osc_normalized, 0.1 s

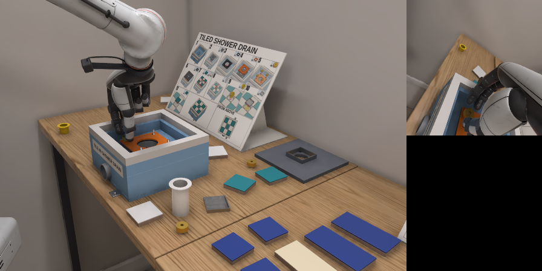R 409 -305 107, 1 -2 -100, 91 40 0, 26, tips 21 43 177, 34 90 178, 9 89 178, -14 57 93, -30 55 84. Base. Camera -486 -464 492, 91 -4 -41, -3 -100 1

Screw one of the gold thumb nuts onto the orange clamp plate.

[-0.003, -0.005, -0.011, 0.004, -0.002, 0.325, 0.63, 0.000, 0.000, 0.000, 0.000, 0.000, 0.000, 0.000, 0.000, 0.000, 0.000, 0.000, 0.000, 0.000, 0.000, 0.000, 0.000, 0.000, 0.000]
